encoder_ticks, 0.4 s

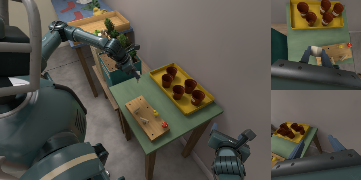R joints 87 79 -106 107 -130 15 39, 556 -342 204, 81 30 -50, 34 -94 -2, 82. L joints 90 49 -94 116 -112 65 45, 493 136 208, 43 -22 -88, -45 -89 0, 32. Torso joints 435. Base. Camera 136 -352 770, 37 54 -75, 79 -61 -5
3035,2942,847,3269,569,2217,2488,82,3073,2604,978,3367,779,2789,2565,32,435,0,0,2048

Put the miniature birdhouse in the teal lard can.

3032,2941,848,3267,565,2216,2491,82,3077,2756,1002,3339,850,2775,2422,25,436,0,0,2048
